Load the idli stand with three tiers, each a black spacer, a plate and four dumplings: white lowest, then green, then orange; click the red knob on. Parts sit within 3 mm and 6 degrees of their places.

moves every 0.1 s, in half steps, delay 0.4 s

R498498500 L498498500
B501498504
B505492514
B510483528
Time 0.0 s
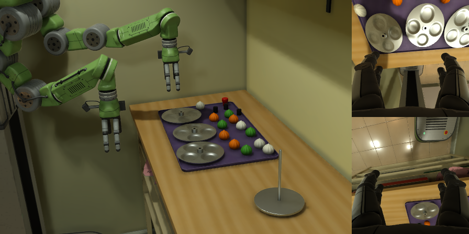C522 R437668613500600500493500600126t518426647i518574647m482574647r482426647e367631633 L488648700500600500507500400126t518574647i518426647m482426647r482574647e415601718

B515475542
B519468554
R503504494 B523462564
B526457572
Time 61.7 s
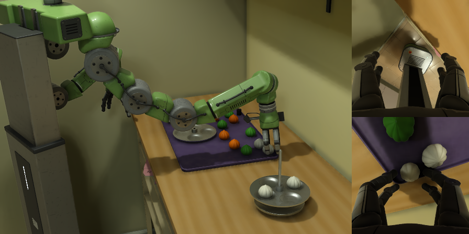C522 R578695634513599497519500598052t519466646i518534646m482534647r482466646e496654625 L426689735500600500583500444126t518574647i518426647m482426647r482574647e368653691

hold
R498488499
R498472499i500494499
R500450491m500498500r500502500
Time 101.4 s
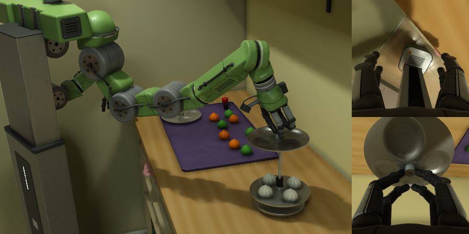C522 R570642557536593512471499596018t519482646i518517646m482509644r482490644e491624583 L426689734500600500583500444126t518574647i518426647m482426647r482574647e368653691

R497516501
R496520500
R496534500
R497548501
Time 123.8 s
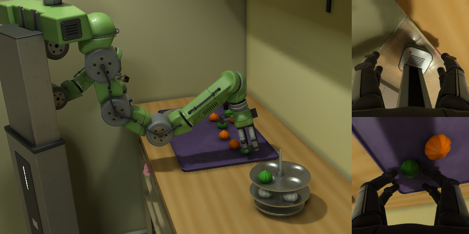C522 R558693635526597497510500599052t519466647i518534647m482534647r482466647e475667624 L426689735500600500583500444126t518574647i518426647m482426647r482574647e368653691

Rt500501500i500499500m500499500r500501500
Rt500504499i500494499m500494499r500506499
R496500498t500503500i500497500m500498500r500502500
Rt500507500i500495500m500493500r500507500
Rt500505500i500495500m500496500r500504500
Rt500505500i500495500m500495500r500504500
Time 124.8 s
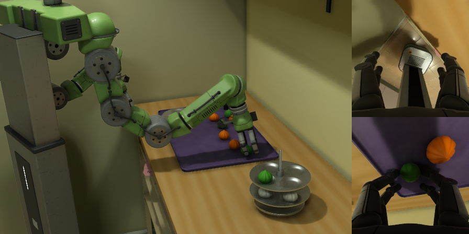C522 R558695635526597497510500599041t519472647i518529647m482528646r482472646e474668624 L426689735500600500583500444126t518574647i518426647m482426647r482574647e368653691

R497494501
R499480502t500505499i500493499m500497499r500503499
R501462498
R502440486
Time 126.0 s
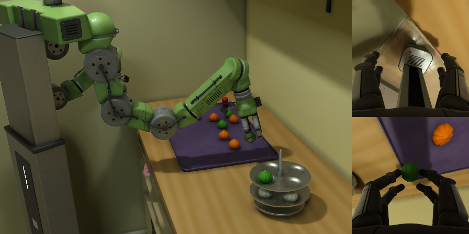C522 R561677625526597498510500599036t519474647i518526647m482521645r482478645e481658621 L426689735500600500583500444126t518574647i518426647m482426647r482574647e368653691

R530466393
R530466393
R531466395
R532466394
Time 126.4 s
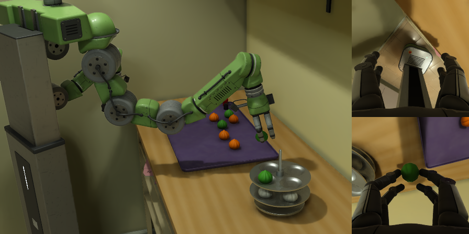C522 R568668605526597498510500600035t519474647i518526647m482521645r482478645e488650612 L426689734500600500583500444126t518574647i518426647m482426647r482574647e368653691

R532470394
R530480397
R526492406
R517510435
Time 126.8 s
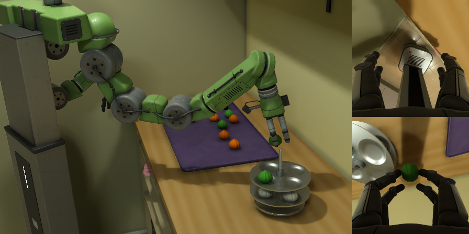C522 R575661582525597498510499600035t519474647i518526647m482521645r482478645e496641601 L426689734500600500583500444126t518574647i518426647m482426647r482574647e368653691

R509520467
R502518492
hold
hold
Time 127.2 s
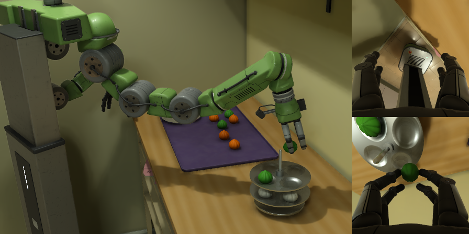C522 R582658561525597498510499600035t519474647i518526647m482521645r482478645e502631589 L426689734500600500583500444126t518574647i518426647m482426647r482574647e368653691

hold
hold
hold
R498510499
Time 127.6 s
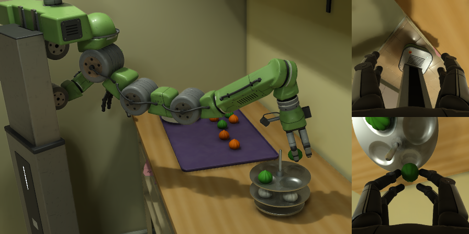C522 R584661557526597498510500600035t519474647i518525647m482521645r482478645e503631587 L426689734500600500583500444126t518574647i518426647m482426647r482574647e368653691

R496524498
R496536500
R496538500
R497534501
R497522501t500503499i500497499
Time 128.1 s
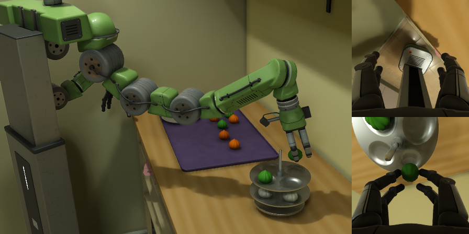C522 R584662557526597497510500599035t519474647i518525647m482521645r482478645e502632587 L426689734500600500583500444126t518574647i518426647m482426647r482574647e368653691

R497508501t500501500i500499500
Rt500499500i500501500m500501500r500499500
Rt500498500i500501500m500502500r500498500
Rt500498500i500502500m500503500r500497500
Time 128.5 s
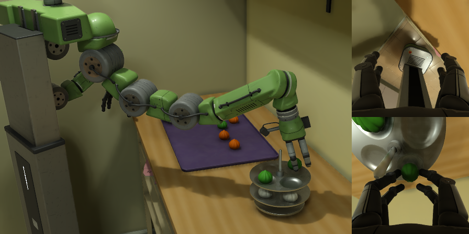C522 R583670557526597498510500599035t519474647i518525647m482521645r482478645e501636587 L426689734500600500583500444126t518574647i518426647m482426647r482574647e368653691

Rt500497500i500503500m500503500r500497500
Rt500495500i500505500m500508501r500493501
Rt500496500r500493501
Rm500506501
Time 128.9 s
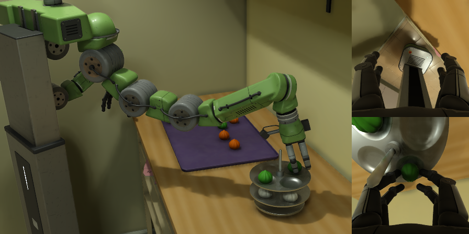C522 R584671557526597497510500599037t519473647i518527647m482522645r482478645e501637587 L426689734500600500583500444126t518574647i518426647m482426647r482574647e368653691

hold
Rm500502500r500498500
hold
hold
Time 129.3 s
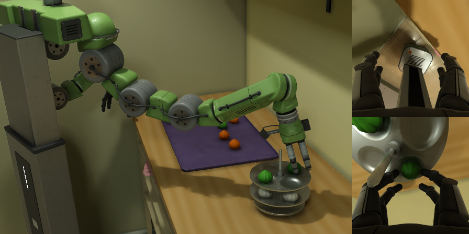C522 R584671557526597497510500599046t519469647i518531647m482528646r482472646e501637587 L426689734500600500583500444126t518574647i518426647m482426647r482574647e368653691

hold
hold
R496498500
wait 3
R497480501
R496460505
R492442523
R487438547t500497500i500503500m500503500r500497500
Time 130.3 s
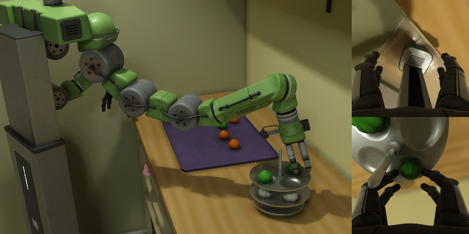C522 R583671557526597497510500599047t519468647i518532647m482532646r482468646e501637587 L426689734500600500583500444126t518574647i518426647m482426647r482574647e368653691

R483452578500492500500
R479472601500484500500
R478494613499478502500
R476504617501478503500
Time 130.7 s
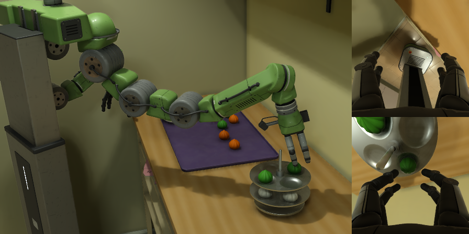C522 R583663559526596497510500599048t519468647i518532647m482532646r482468646e501635588 L426689734500600500583500444126t518574647i518426647m482426647r482574647e368653691

R476510617502478501500
R474510616502478501500
R474510616502476501500
R474510616500476500500
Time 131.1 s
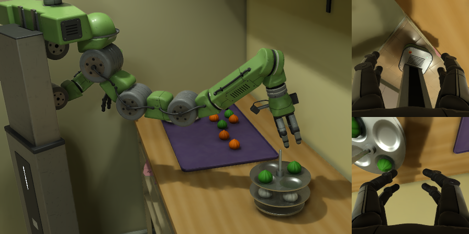C522 R579658580526596500499501600053t519465647i518534647m482534646r482466646e500637597 L426689735500600500583500444126t518574647i518426647m482426647r482574647e368653691

R476512617500478500500
R474512616501478503500
R474510616501478503500
R475510614500478500500
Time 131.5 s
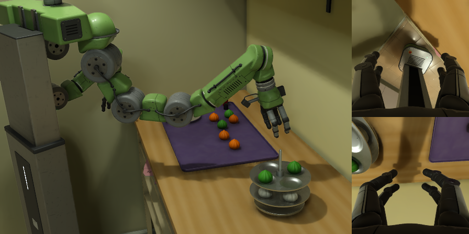C522 R575661604526596504483500599053t519465647i518534647m482534646r482466646e495642608 L426689734500600500583500444126t518574647i518426647m482426647r482574647e368653691

R475510614500478500500
R474510616502478501500
R474510616502478501500
R475510614502478501500
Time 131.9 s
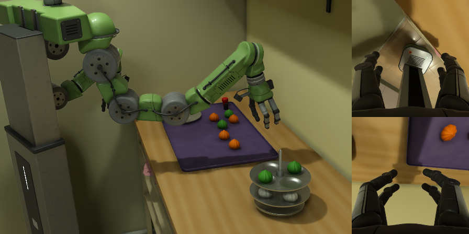C522 R570663628525597508468501595053t519465647i518534647m482534646r482466646e491645618 L426689735500600500583500444126t518574647i518426647m482426647r482574647e368653691

R475508614501476498500
R475508614501478498500
R475510614502478501500
R475510614502478501500
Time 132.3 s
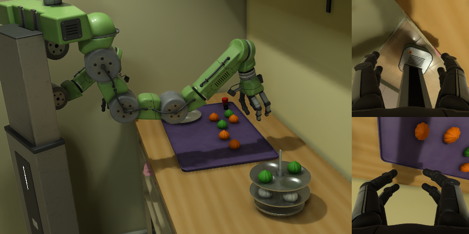C522 R565666652523597511454500589053t519465647i518534647m482534646r482466646e489648629 L426689735500600500583500444126t518574647i518426647m482426647r482574647e368653691

R475510614500478500500
R474510613501478498500
R474510613503478499500
R474510613503478499500
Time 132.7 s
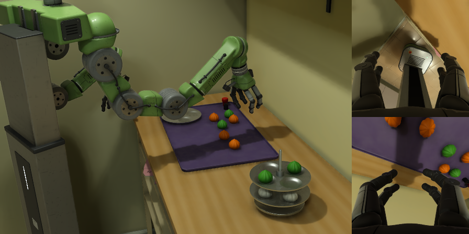C522 R561668676521597515440500580053t519465647i518534647m482534646r482466646e488649639 L426689735500600500583500444126t518574647i518426647m482426647r482574647e368653691

R476514612503478499500
R475520610500478500500
R477530602500484500500
R481536588503490499500
